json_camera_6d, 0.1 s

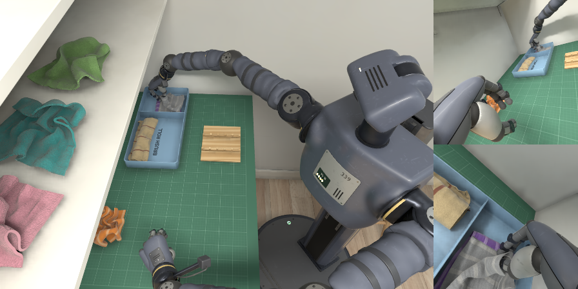R -266 -222 1475, 15 58 80, -98 1 19, 3, tips 14 37 125, 23 52 126, 6 57 125, -10 41 63, -21 39 58. L -147 288 891, 0 21 98, 56 81 -17, 24, tips 14 -27 124, 24 -66 125, 7 -66 125, -10 -40 66, -22 -40 59. Base. Camera 1840, 0 -63 -78
{"right": {"position": [-0.266, -0.222, 1.475], "rotation": [-0.102, 0.814, -0.571, -0.983, 0.006, 0.186], "gripper": 0.003, "thumb": [0.014, 0.037, 0.125], "index": [0.023, 0.052, 0.126], "middle": [0.006, 0.057, 0.125], "ring": [-0.010, 0.041, 0.063], "little": [-0.021, 0.039, 0.058]}, "left": {"position": [-0.147, 0.288, 0.891], "rotation": [0.827, -0.550, 0.114, 0.562, 0.809, -0.172], "gripper": 0.024, "thumb": [0.014, -0.027, 0.124], "index": [0.024, -0.066, 0.125], "middle": [0.007, -0.066, 0.125], "ring": [-0.010, -0.040, 0.066], "little": [-0.022, -0.040, 0.059]}, "base": [0.000, 0.000, 0.000]}

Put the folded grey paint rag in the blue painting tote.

{"right": {"position": [-0.269, -0.222, 1.475], "rotation": [-0.104, 0.815, -0.571, -0.986, -0.010, 0.165], "gripper": 0.019, "thumb": [0.016, 0.031, 0.124], "index": [0.023, 0.065, 0.125], "middle": [0.006, 0.062, 0.125], "ring": [-0.010, 0.041, 0.064], "little": [-0.021, 0.039, 0.060]}, "left": {"position": [-0.147, 0.288, 0.891], "rotation": [0.827, -0.550, 0.114, 0.562, 0.809, -0.172], "gripper": 0.024, "thumb": [0.015, -0.028, 0.124], "index": [0.024, -0.067, 0.125], "middle": [0.007, -0.066, 0.125], "ring": [-0.010, -0.040, 0.066], "little": [-0.021, -0.040, 0.058]}, "base": [0.000, 0.000, 0.000]}
